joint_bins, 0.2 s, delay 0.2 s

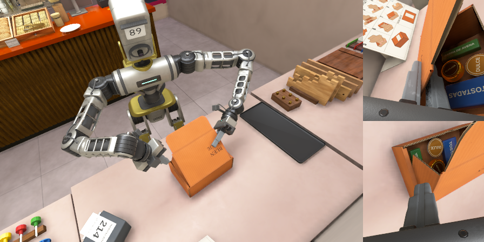R joints 80 30 -63 84 -79 91 -137, 482 -59 185, -10 48 -87, -17 85 49, 0. L joints 74 75 -93 117 -24 14 -136, 463 159 140, 51 -81 -29, -63 -12 -77, 8. Torso joints 331. Base. Camera 917 -79 829, -67 17 -72, 36 93 -12

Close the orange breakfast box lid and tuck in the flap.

147 115 123 137 122 138 155 0 129 127 127 128 127 128 129 0 128 128 128 128
